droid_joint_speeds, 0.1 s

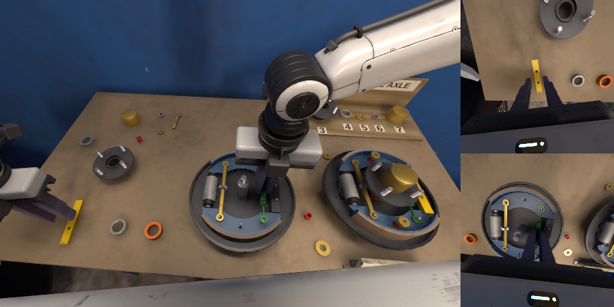R joints 112 29 -114 125 99 -69 98, 335 -94 106, 1 0 -100, -15 -99 0, 10. L joints 109 86 -122 126 83 -78 41, 324 375 50, 0 0 -100, 2 -100 0, 32. Torso joints 367. Base. Head -4 54. Camera 143 -5 506, 58 -4 -81, -7 -100 0

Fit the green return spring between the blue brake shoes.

[-0.02, 0.00, 0.00, -0.04, 0.03, -0.01, -0.03, 1.00, 0.00, -0.01, 0.00, -0.01, 0.00, 0.00, 0.00, 0.75, 0.000, 0.000, 0.000, 0.00, 0.00, 0.00]
